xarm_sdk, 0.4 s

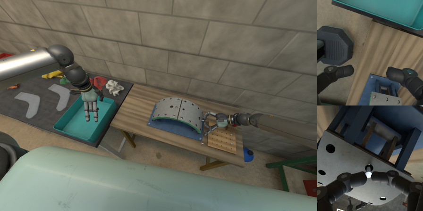R 531 -236 922, 10 81 -58, -86 -23 -46, 5, tips 0 -14 129, 23 88 141, 0 9 131, -23 92 138. L 435 413 1094, 0 -1 -100, 99 10 0, 45, tips 0 33 129, 23 -103 129, 0 -31 131, -23 -102 130. Base. Head 10 56. Camera 125 13 1649, 55 10 -83, 17 -98 0
right.set_servo_cartesian([531.4, -235.8, 922.2, -141.5, 41.8, -47.0])
right.set_gripper_position(35)
right.move_thumb(0.0, -13.9, 129.1)
right.move_index(23.0, 87.7, 140.6)
right.move_middle(0.0, 9.0, 130.6)
right.move_ring(-23.0, 92.0, 138.0)
left.set_servo_cartesian([434.6, 413.4, 1094.2, 179.9, 0.7, 95.9])
left.set_gripper_position(307)
left.move_thumb(0.0, 32.5, 129.2)
left.move_index(23.0, -102.8, 129.1)
left.move_middle(0.0, -30.6, 130.6)
left.move_ring(-23.0, -102.1, 129.5)
base.move(0.0, 0.0, 0.0)
head.move(9.9, 56.0)

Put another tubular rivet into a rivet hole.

right.set_servo_cartesian([531.9, -227.5, 916.7, -141.5, 41.8, -47.0])
right.set_gripper_position(0)
right.move_thumb(0.0, -11.0, 127.6)
right.move_index(23.0, 87.3, 140.8)
right.move_middle(0.0, 4.3, 127.9)
right.move_ring(-23.0, 93.5, 137.0)
left.set_servo_cartesian([434.5, 413.6, 1094.1, 179.9, 0.7, 95.9])
left.set_gripper_position(305)
left.move_thumb(0.0, 32.5, 129.4)
left.move_index(23.0, -103.0, 129.0)
left.move_middle(0.0, -31.3, 131.3)
left.move_ring(-23.0, -102.3, 129.3)
base.move(-0.1, 0.0, 0.0)
